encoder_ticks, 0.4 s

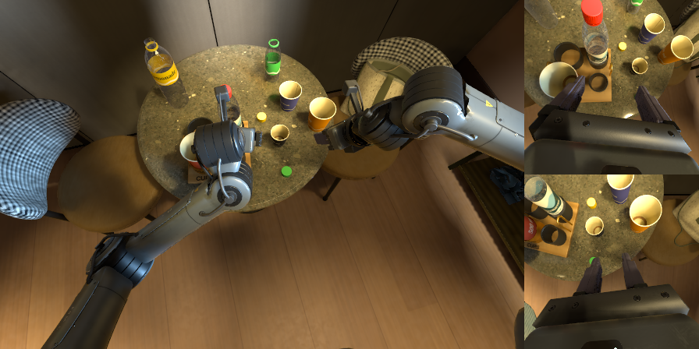R joints 71 59 -71 121 -73 -26 -54, 504 -231 1000, 47 16 -87, 31 -95 0, 38. L joints 40 8 -60 108 66 -105 164, 529 -4 1020, 55 -15 -82, -26 -97 0, 91. Torso joints 434. Base. Camera 215 -10 1541, 36 -6 -93, -17 -99 0
2857,2723,1239,3429,1216,1754,1430,38,2508,2142,1361,3274,2801,851,3915,91,434,0,0,2048

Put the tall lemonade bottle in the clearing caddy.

2857,2721,1239,3428,1214,1754,1432,38,2507,2143,1362,3276,2802,852,3912,91,434,0,0,1990
